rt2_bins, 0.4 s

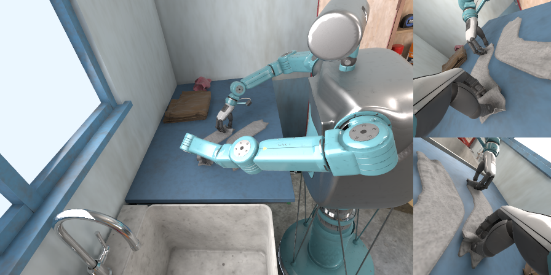R 496 -317 867, 4 4 -100, 73 68 6, 20, tips 15 25 125, 21 59 126, 4 60 125. L 564 -99 867, 0 -6 -100, -13 99 -6, 15, tips 15 -27 124, 21 -57 125, 4 -56 125. Base. Camera 271 699 1634, 25 -75 -61, -97 -18 -17

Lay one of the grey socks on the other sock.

0 132 132 128 130 125 128 247 129 133 128 128 122 128 128 123 128 129 123 128 124 126 128 255 128 124 128 128 133 128 128 133 128 128 128 128
